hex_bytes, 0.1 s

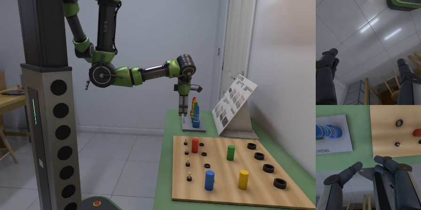R 126 307 1019, 0 100 -1, -8 -1 -100, 25, tips 0 -22 145, 12 21 147, -12 21 146. L -491 335 1744, 0 100 0, -70 0 -71, 126, tips 0 75 145, 12 -74 147, -12 -74 147. Base. Camera 433, 1 26 97, 100 -2 0

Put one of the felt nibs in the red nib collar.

81C91C84C7F980D819CB9800800800800800800800800800800800800800800800000800800800800800800800800800800800800
